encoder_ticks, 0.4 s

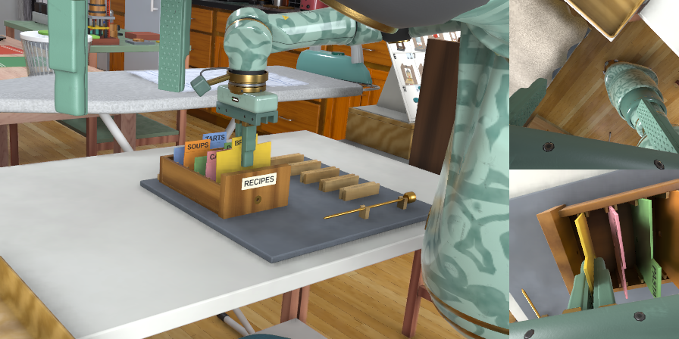R joints 82 35 -89 90 -134 103 -41, 502 -187 97, -3 -4 -100, 90 -43 -1, 3. L joints 151 87 -123 125 157 -136 91, 324 398 321, 0 0 -100, 0 -100 0, 110. Torso joints 353. Base. Camera 39 786 407, 40 -87 -29, -90 -43 7
2984,2448,1031,3073,527,3220,1580,3,3771,3035,653,3472,3831,503,3082,110,353,0,0,2048

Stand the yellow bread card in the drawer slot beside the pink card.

2936,2458,1042,3064,522,3160,1592,0,3771,3035,653,3472,3831,503,3083,110,353,0,0,2048
